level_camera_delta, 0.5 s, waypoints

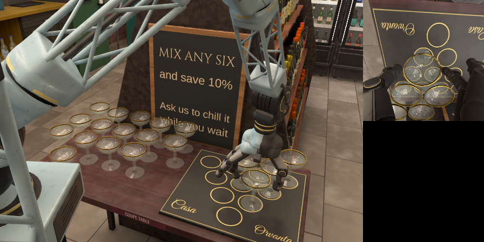R 237 616 768, -2 100 2, -92 -2 40, 101, tips 0 -67 177, 30 108 169, 0 57 178, -30 107 170. Base. Camera 721, 1 48 88, 100 -2 0

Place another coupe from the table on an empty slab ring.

R498452500500500500502t500499500i500515489m500499500r500516488 B500500500
